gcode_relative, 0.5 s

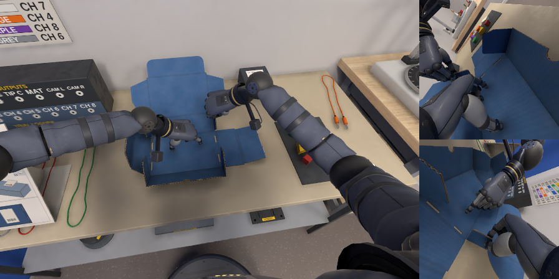R 608 -106 79, 44 -1 -90, 2 100 0, 0, tips 13 42 124, 16 53 125, 6 45 63, -10 42 56, -22 42 51. L 540 6 16, 21 2 -98, -9 100 0, 57, tips 16 3 124, 15 -96 125, 6 -44 74, -10 -40 66, -22 -40 59. Camera 119 -11 617, 58 -9 -81, -15 -99 0

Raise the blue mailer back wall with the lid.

T1 G91 G1 X-15.2 Y-0.2 Z-1.2 A-0.2 B-9.5 C0.0 S0.0
T1 M100 (thumb) 1.1 -1.1 -0.1
T1 M100 (ring) 0.5 1.1 -0.7
T2 G91 G1 X-0.5 Y-0.3 Z-0.2 A0.0 B0.0 C0.0 S42.3
T2 M100 (thumb) -0.8 -1.1 -0.2
